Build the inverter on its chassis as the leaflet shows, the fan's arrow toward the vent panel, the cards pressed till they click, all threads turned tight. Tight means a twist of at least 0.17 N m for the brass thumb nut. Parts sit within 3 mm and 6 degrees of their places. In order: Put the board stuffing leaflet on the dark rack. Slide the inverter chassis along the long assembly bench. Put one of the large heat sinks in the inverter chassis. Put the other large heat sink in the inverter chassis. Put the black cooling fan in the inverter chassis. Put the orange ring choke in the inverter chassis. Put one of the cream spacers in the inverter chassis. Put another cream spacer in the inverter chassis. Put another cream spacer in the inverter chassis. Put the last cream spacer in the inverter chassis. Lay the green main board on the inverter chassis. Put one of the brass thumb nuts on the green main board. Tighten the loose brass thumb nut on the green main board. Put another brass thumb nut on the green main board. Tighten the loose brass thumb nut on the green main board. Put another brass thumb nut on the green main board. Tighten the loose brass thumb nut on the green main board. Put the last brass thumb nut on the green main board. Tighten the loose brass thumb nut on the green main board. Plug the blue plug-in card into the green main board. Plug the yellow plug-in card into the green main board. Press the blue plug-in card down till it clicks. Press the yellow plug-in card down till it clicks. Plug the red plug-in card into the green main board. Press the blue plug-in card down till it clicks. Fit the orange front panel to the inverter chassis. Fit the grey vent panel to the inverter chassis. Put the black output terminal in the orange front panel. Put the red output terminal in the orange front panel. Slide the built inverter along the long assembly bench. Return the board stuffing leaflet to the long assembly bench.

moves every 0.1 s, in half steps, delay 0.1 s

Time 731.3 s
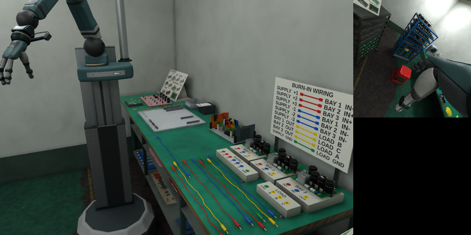C519 R351541492499600498478498402096t515488623i521605624m504606625e371448598

B535500501
B540500501
B545500500
B549500500
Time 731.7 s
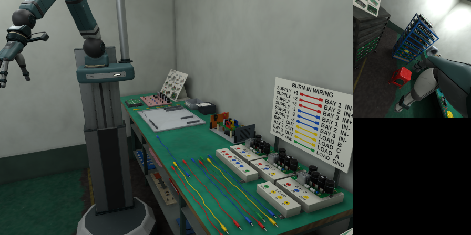C519 R354541479499600498478498402096t515488623i521605624m504606625e375448584

B554500500
B558500501
B561500500
B564500500
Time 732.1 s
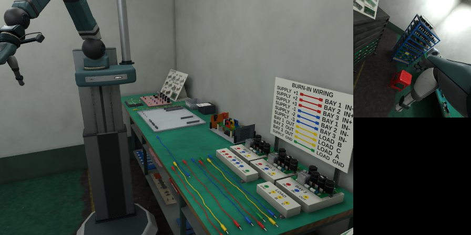C519 R360541457499600498478498402096t515488623i521605624m504606625e381448563

B568500500
B571500501
B572500501
B574500501
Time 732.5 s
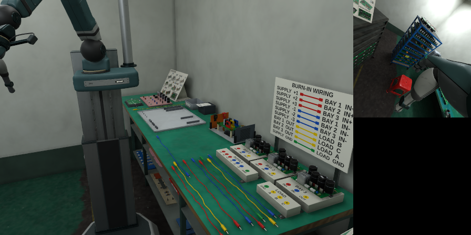C519 R369541426499600498478498402096t515488623i521605624m504606625e390448528

B575500500
B576500500
B576500501
B577500501
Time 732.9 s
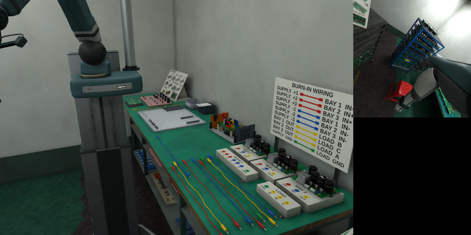C519 R377541399499600498478498402096t515488623i521605624m504606625e397448505

B576500501
B575500500
B573500500
B572500500
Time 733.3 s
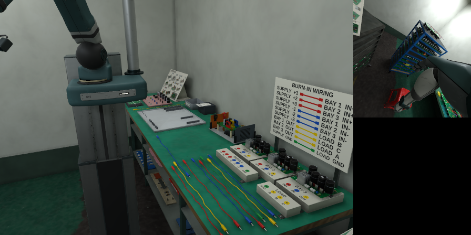C519 R387541364499600498478498402096t515488623i521605624m504606625e408448466

B569500501
B566500501
B563500501
B560500500
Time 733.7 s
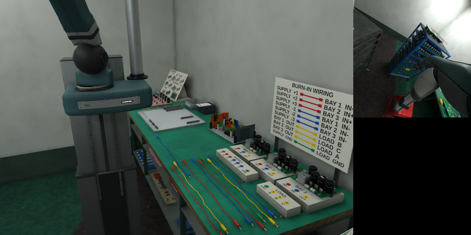C519 R394542339499600498479498402096t515488623i521605624m504606625e414448446

B556500500
B551500500
B547500500
B542500500
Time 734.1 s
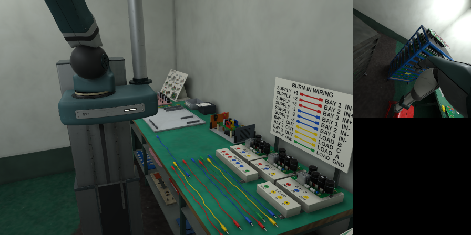C519 R401542316499600499479498402096t515488623i521605624m504606625e420448423

B537500500
B532500501
B526500501
B520500500
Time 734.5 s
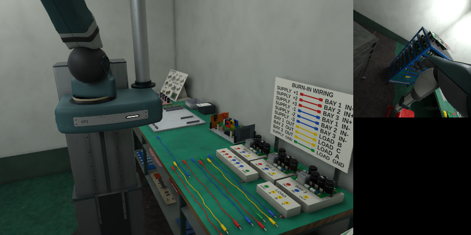C519 R405542301499600499479498402096t515488623i521605624m504606625e425448407

B515500500
B509500500
hold
hold
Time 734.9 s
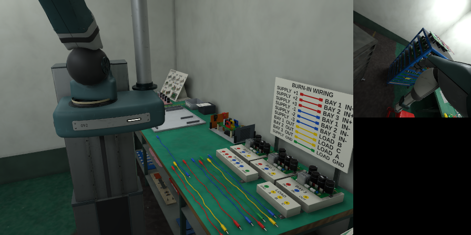C519 R407542294499600499479498402096t515488623i521605624m504606625e426448400

hold
R524494498502496500500t500513501i500488501m500491500
R553490489504490498500t500517501i500484501m500487500
R579484487506486498500t500515501i500486501m500487500
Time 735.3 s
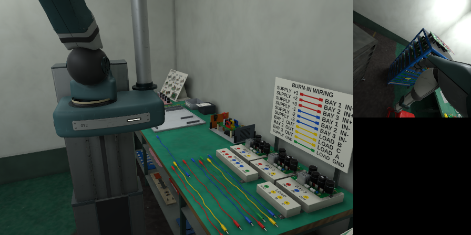C519 R409541294500600499480499402096t515490623i521603625m504605625e427448400

R597478486508482499500t500512500i500488500m500487500
R607476485508480499500t500513500i500488500m500488500
R609478483508480499500i500489500m500488500
R609478483508480499500t500505500i500495500m500494500
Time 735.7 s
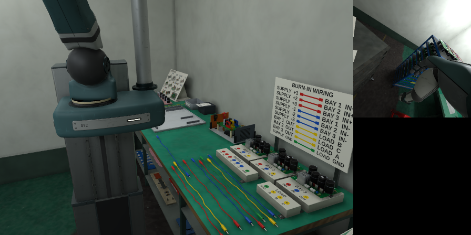C519 R430536291500600505494505400057t515511624i521582625m504586625e433449399

R609476485508480499500t500503500i500497500m500495500
R611478485508482499500i500498500m500499500
R611480487508482499500t501513499i500490499m500496500
R613484489508482501500t500504500i500496500m500498500
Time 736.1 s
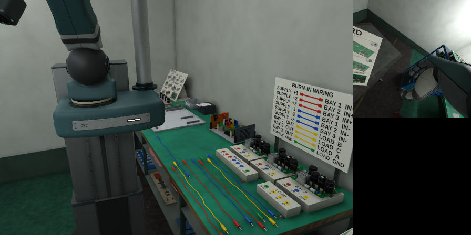C519 R449532288500599510506510401049t515515624i521578626m504580625e438450396

R613486491508482501500t500499500i500502500
R613490495508482501500
R612494499506482500500
R614500506506482500500
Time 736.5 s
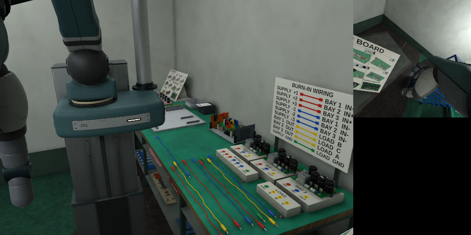C519 R475529287497599517521517404045t515517624i521577625m504578625e448456389

R614504508506482500500t500499500
R612508509504482500500
R611510511504482500500
R611510513504482502500
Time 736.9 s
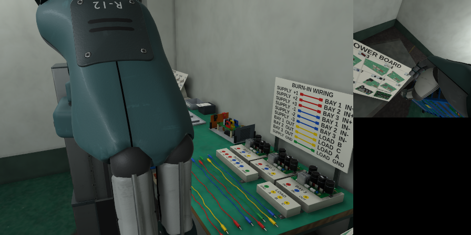C519 R495530288494598520532521408046t515517624i521577625m504578625e455460385

R611510513504482502500
R611510513504484502500
R609510513506486502500
R597510512504488502500
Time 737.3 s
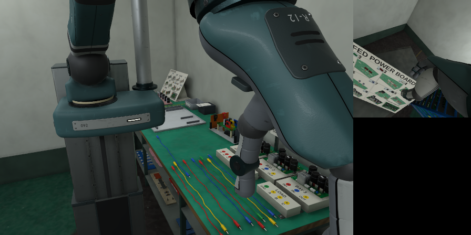C519 R518532290490597522544524413046t515516624i521577625m504578625e466470380

R584510510502488500500
R560506508502492500500
R538502506502496500500
R518500503500498500500
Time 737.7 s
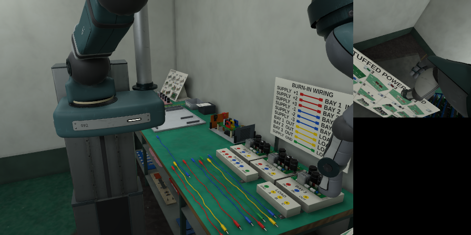C519 R535534292487596524550527418046t515516624i521577625m504578625e476483376

hold
hold
hold
hold
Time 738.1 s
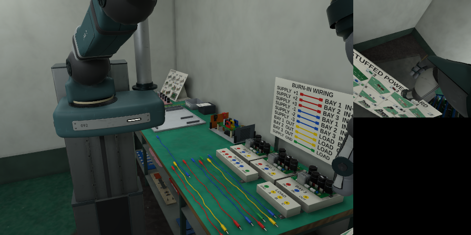C519 R538534293487596524551527418046t515516624i521577625m504578625e477486375

hold
hold
R500500498
hold
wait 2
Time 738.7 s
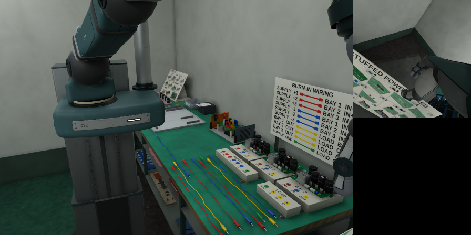C519 R538534292487596524551527418046t515516624i521577625m504578625e478487375

hold
R500516498500498502500t500505500i500495500m500495500
R501536492500496502500
R499548490500494502500i500495500m500495500
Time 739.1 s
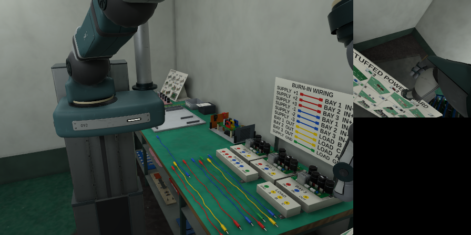C519 R538536292486596524552528419042t515518624i521575625m504576625e478487375

R499548492500494502500t500504500i500495500m500495500
R496542500t500503500m500496500
R491536507498498500500t499500500i501500500m499500500
R489530511t500508499i500494499m500498500
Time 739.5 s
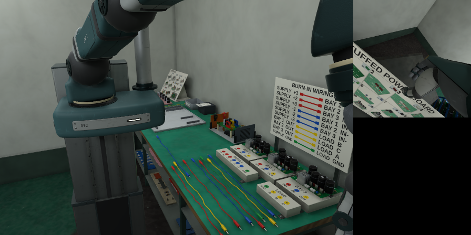C519 R537546291484596523554528421032t515523624i521569625m504570625e478489374

R489528513t500502500i500499500m500499500
R491530513t501508498i500494499m500497499
R491528513t500498500i500502500m500499500
R491524511
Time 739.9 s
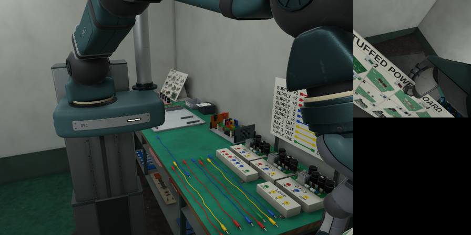C519 R535552294484596522554527421024t516528623i521566625m504569625e476483376

R491520509
R496512506t500498501
hold
hold
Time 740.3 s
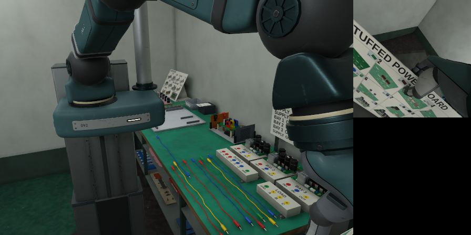C519 R534555296484596522554527421029t515524624i521569625m504569625e475480377

hold
Rt500506500i500496500m500495500
hold
Rm500495500
Rt500505500i500496500m500495500
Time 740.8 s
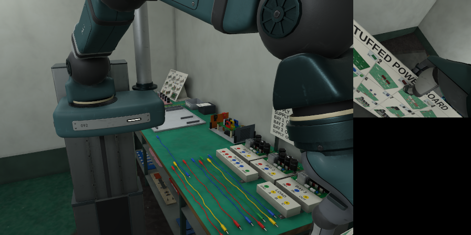C519 R534555296484596522554527421021t515529624i521565625m504565625e475480377

Rt500504500m500495500
Rt500504500i500496500m500495500
Rt500505500i500496500m500495500
Rt500505500i500496500m500495500
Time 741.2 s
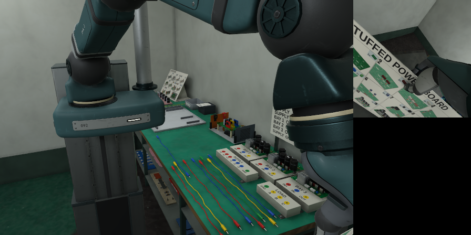C519 R534555296484596522554527421012t515533625i521562625m504559625e475480377

Rt500499500i500496500m500495500
Ri500496500m500495500
Ri500496500m500495500
Ri500496500
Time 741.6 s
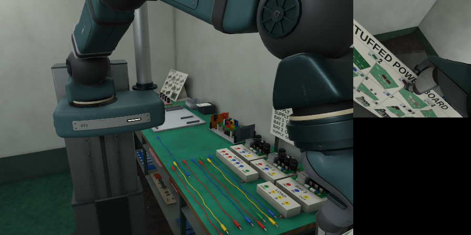C519 R534555296484596522554527421006t515533625i521557625m504553625e475480377

Ri500495500
Ri500495500
Rt500508498i500498499m500498499
Rt501516495i499494496m500495497
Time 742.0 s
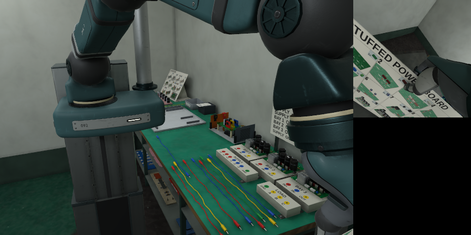C519 R534555296484596522554527421003t515533625i521552625m504551626e475480377

Rt502524491i499489494m500492496
Rt503524490i499487493m501491495
Rm501490495
Ri499487494
Rt502522491m501489494
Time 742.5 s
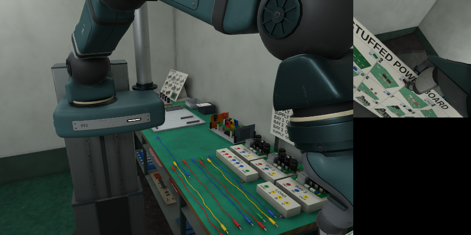C519 R534555296484596522554527421000t516538623i522551624m504551625e475481377

R498498504
R491492513496500498500
R482484523492500495500
R478478533490500493500
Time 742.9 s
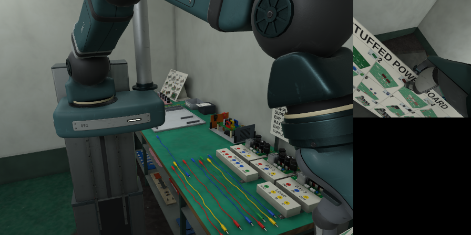C519 R533555297485597521555526420000t517538624i524550624m509550625e475478379

R476478534490500493500
R478480535490500493500
R478480535490500493500
R476482536490500493500
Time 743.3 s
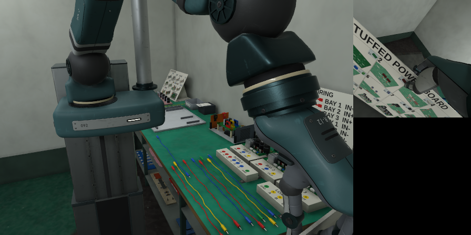C519 R528551304490599513556517419000t517538624i524550624m508550625e469466387

R474482536490500493500
R476484534490500493500t502523490
R478482531492500493500
R484474523494500496500
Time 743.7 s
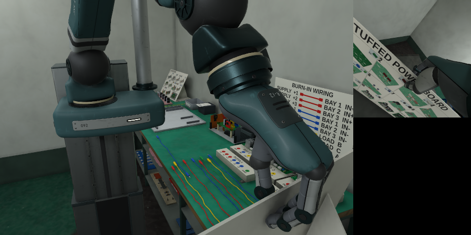C519 R523548311495600506556508418000t517538624i524550624m508550625e463456395

R489464517496500498500
R491458513
R491454513498500500500
R487450517t502523490i496488494m497489493
